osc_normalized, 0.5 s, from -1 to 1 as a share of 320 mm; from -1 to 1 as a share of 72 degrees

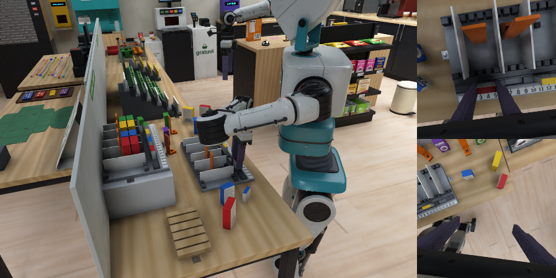R 400 -334 291, 0 0 -100, 0 -100 0, 128. L 292 88 42, 6 4 -100, 50 -86 0, 43. Base. Camera 176 1070 706, 20 -85 -49, -98 -22 -3

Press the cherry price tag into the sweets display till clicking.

[0.000, 0.000, 0.000, 0.000, 0.000, 0.000, -1.00, -0.001, 0.000, -0.030, 0.000, 0.000, 0.000, 0.48, 0.000, 0.000, 0.000]
